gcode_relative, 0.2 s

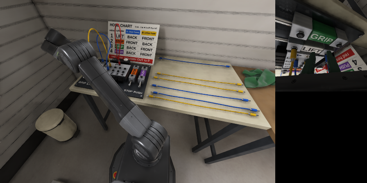R 489 506 98, 36 -50 -79, 84 54 4, 26. Base. Head 13 48. Camera -92 21 506, 65 15 -74, 23 -97 0

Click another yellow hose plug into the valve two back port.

G91 G1 X-44.7 Y0.5 Z0.9 A1.2 B-1.6 C2.1 S26.4
